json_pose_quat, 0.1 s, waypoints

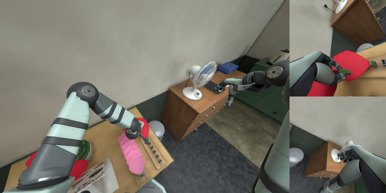R 454 -332 521, 0 0 -100, 100 0 0, 81, tips 13 -10 103, 18 89 104, 3 90 105, -11 90 102. L 443 47 182, 4 11 -99, -95 32 0, 4, tips 13 -29 104, 13 -52 105, 5 -38 53, -8 -36 46. Base. Camera 136 2 825, 71 2 -71, 3 -100 0
{"right": {"position": [0.454, -0.332, 0.521], "rotation": [0.001, -0.707, -0.707, 0.001], "gripper": 0.081, "thumb": [0.013, -0.010, 0.103], "index": [0.018, 0.089, 0.104], "middle": [0.003, 0.090, 0.105], "ring": [-0.011, 0.090, 0.102]}, "left": {"position": [0.443, 0.047, 0.182], "rotation": [0.047, -0.581, 0.812, 0.035], "gripper": 0.004, "thumb": [0.013, -0.029, 0.104], "index": [0.013, -0.052, 0.105], "middle": [0.005, -0.038, 0.053], "ring": [-0.008, -0.036, 0.046]}, "base": [0.000, 0.000, 0.000]}

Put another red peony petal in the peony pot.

{"right": {"position": [0.454, -0.332, 0.520]}, "left": {"position": [0.445, 0.083, 0.199], "rotation": [0.042, -0.750, 0.658, 0.053], "gripper": 0.000, "thumb": [0.014, -0.042, 0.099], "index": [0.015, -0.038, 0.100], "ring": [-0.008, -0.035, 0.047]}, "base": [0.000, -0.001, 0.000]}
